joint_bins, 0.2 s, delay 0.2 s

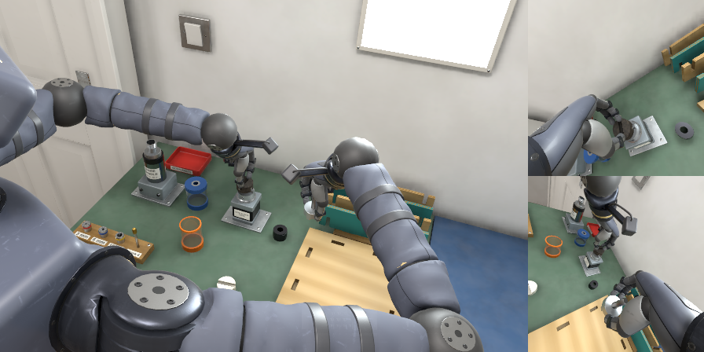R joints 68 60 -64 107 81 -63 1, 540 -218 200, 0 0 -100, 72 69 0, 33, tips 15 22 124, 23 70 125, 6 70 125, -10 43 56, -22 42 50. L joints 84 12 -95 82 49 -81 90, 612 -5 131, -3 -1 -100, -97 -24 3, 23, tips 15 -31 123, 24 -68 125, 6 -70 124, -10 -43 56, -22 -41 51. Torso joints 726. Base. Camera -116 -455 849, 68 37 -64, 49 -87 2

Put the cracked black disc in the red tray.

128 128 128 128 128 128 128 48 128 127 128 128 128 128 128 128 128 128 128 128 128 128 128 126 126 130 122 131 126 130 22 128 128 128 128 128 128 128 128 128 128 128 128 128 128 128 128 128 128 128
